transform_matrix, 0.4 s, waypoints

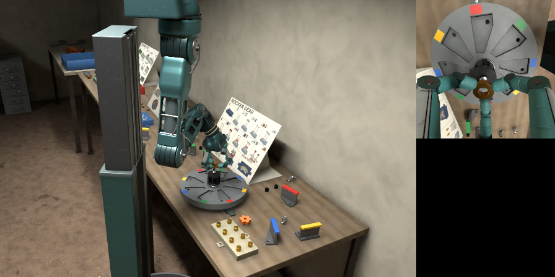R 201 165 132, 0 1 -100, -99 12 0, 29, tips 0 -24 135, 17 10 134, -21 12 135. Base. Camera 203 -1147 878, -2 91 -42, 100 4 3
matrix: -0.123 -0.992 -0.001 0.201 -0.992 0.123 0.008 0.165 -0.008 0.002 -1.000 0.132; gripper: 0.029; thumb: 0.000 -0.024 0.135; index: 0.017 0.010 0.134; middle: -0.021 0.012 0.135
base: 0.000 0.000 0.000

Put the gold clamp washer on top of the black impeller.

matrix: -0.123 -0.992 0.005 0.202 -0.992 0.123 -0.003 0.164 0.003 -0.005 -1.000 0.106; gripper: 0.014; thumb: 0.000 -0.015 0.130; index: 0.012 0.003 0.129; middle: -0.011 0.001 0.128
base: 0.000 0.000 -0.001
